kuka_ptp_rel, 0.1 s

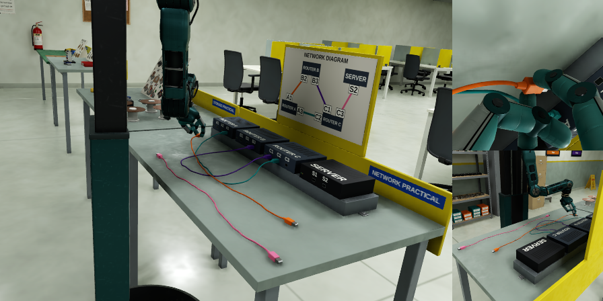R joints -70 4 103 3 -111 39, 253 336 920, 49 30 -82, 69 44 57, 24, tips 0 30 106, 14 8 156, -14 8 156. Torso joints 812. Base. Camera -152 -1222 1369, 31 90 -30, 95 -31 7

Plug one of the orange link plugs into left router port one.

PTP_REL {A1 0.33, A2 2.69, A3 -3.10, A4 0.23, A5 0.56, A6 3.68}
GRIP(9.4)
